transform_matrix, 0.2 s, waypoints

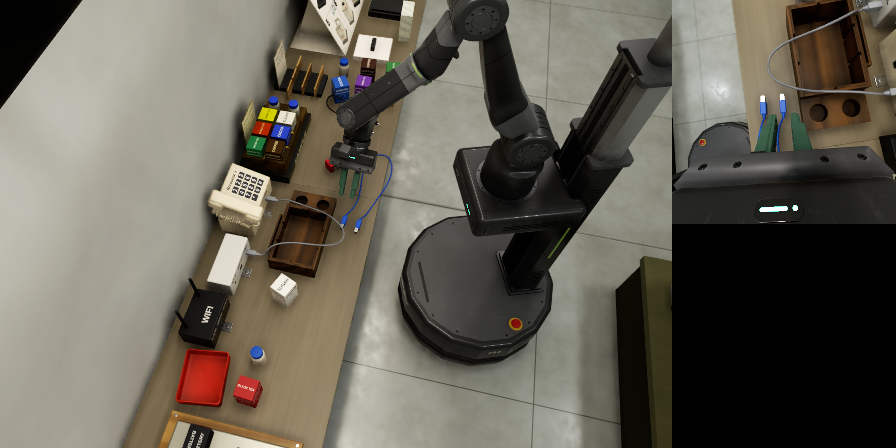R 505 28 96, 21 45 -87, 91 -41 0, 18. Base. Camera 627 832 1253, -6 -52 -85, -99 11 0
matrix: 0.360 0.910 0.206 0.505 0.790 -0.415 0.451 0.028 0.496 0.000 -0.868 0.096; gripper: 0.018
base: 0.000 0.000 0.000

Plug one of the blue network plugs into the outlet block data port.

matrix: 0.353 0.915 0.194 0.505 0.797 -0.403 0.449 0.029 0.489 -0.004 -0.872 0.061
